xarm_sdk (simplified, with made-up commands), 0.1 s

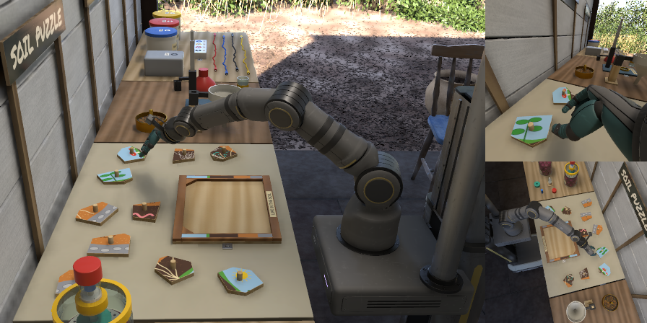R 631 -336 942, 66 2 -75, 1 -100 -2, 15, tips 12 20 104, 13 58 105, 5 36 62. Base. Camera 433 1043 1630, -6 -89 -46, -100 5 3
arm.set_servo_cartesian([630.9, -336.3, 942.2, -178.1, -41.3, -0.7])
arm.set_gripper_position(156)
arm.move_thumb(12.4, 20.0, 104.4)
arm.move_index(12.7, 58.4, 105.2)
arm.move_middle(5.2, 36.4, 62.3)
base.move(0.0, 0.0, 0.0)

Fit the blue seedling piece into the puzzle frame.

arm.set_servo_cartesian([654.6, -342.2, 925.2, -179.6, -44.2, 9.3])
arm.move_thumb(12.1, 19.9, 104.1)
arm.move_index(12.6, 58.6, 105.2)
arm.move_middle(5.1, 36.4, 62.8)
base.move(-0.2, 0.0, 0.0)
